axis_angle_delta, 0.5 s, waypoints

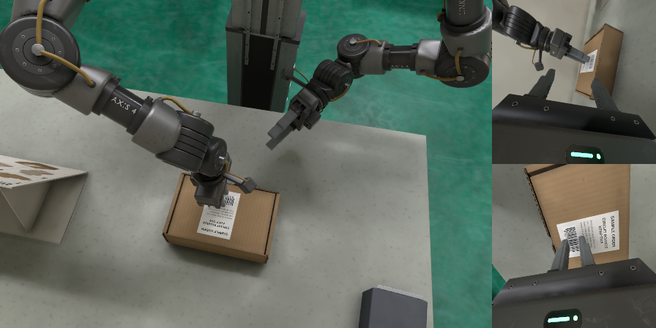R 423 8 105, 0 16 -99, 100 1 1, 20. L 283 94 170, 84 -51 -15, -18 -1 -98, 70. Base. Camera 721 106 943, -42 -7 -90, -22 97 3

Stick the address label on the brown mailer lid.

right position: 0.9 -8.9 4.9; rotation: 0.99 0.10 0.05 6.9; gripper: 5.8
left position: 0.0 -0.1 0.0
base: 0.0 0.0 0.0
